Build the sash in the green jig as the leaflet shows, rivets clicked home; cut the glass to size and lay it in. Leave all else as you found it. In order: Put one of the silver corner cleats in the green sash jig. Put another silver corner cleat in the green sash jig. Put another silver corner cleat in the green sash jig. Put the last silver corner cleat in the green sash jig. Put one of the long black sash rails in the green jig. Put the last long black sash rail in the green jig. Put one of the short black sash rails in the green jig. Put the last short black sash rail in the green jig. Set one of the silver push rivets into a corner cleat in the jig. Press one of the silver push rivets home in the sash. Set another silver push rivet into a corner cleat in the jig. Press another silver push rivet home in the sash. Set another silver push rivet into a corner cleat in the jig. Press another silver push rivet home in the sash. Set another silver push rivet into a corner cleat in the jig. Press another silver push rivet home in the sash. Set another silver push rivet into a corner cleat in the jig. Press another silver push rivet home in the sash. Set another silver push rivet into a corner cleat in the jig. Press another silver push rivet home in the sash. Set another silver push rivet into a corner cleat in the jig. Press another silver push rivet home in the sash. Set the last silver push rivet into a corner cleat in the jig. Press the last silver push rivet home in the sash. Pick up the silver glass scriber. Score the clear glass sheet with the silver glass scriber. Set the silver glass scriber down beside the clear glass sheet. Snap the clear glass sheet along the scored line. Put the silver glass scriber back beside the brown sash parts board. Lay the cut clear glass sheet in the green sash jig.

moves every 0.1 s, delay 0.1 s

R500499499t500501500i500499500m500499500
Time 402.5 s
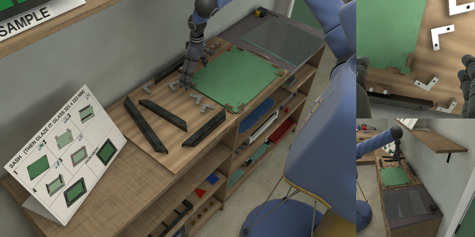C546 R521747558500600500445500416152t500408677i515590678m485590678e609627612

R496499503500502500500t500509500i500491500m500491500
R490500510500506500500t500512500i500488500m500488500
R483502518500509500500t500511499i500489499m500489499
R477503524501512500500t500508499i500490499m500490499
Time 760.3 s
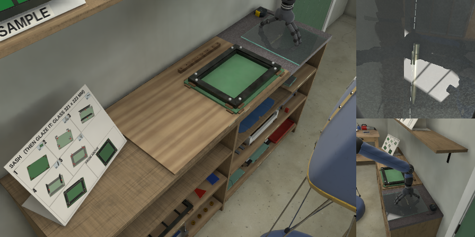C546 R645773673499600500574501432152t500379654i515619660m485617661e701636594

Rt500504505
Rt500505506
Rt500506506
Rt500507506i500498501
R501521498t500507506
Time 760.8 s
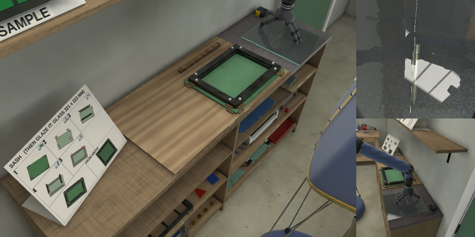C546 R645773674499600500574501432152t500379655i515620659m485620659e700636594

R501524498t500507506i500497502m500499501
R501526498498500497500t500508507
R499501501500500500500
hold
Ri500497502m500498501
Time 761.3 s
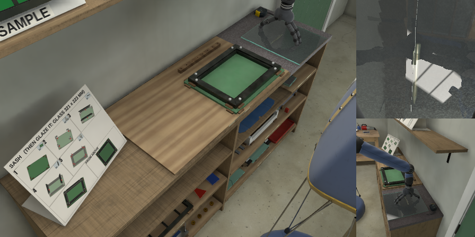C546 R645773674499600500574501432152t500381657i515619660m485620659e701636594

R500503496m500497502
Rm500496502
R500503496499500499500t500504503i500496502
R501498495497500497500m500497502
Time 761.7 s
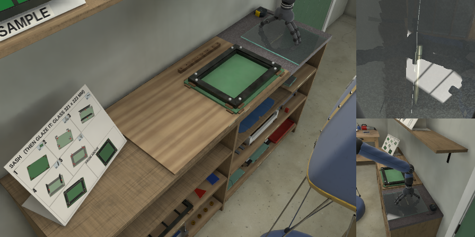C546 R645773675498600501574502432152t500382658i515619660m485619660e702636594

R501492494496500494500t500505503
R501492494496500495500t500504502m500501500
Ri500503498m500502499
hold
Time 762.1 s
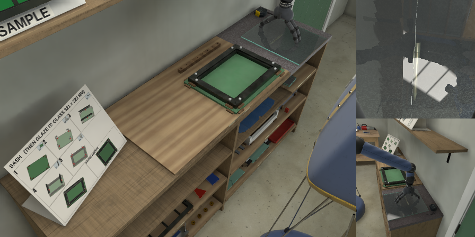C546 R645771674502600497573497432152t500383658i515615662m485617661e699635595

R502498497t500503502
R501500498i500503499
R501504500500499498500t500501501
R501508500
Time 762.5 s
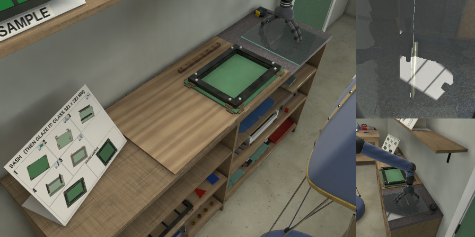C546 R645770673503600497574496432152t500383658i515619660m485618660e699635595

R501510499499499499500
R501510499t500500501
R501512499t500501500i500499500
R501516499t500501501i500498501
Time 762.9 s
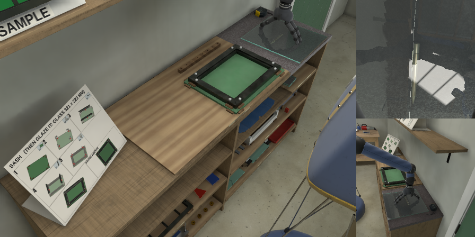C546 R645773674503600497574496433152t500382657i515620659m485620659e697636595

R501519499t500501501m500498501
R501521499i500497502
R501521499
R501521499t500504505i500496502m500497502
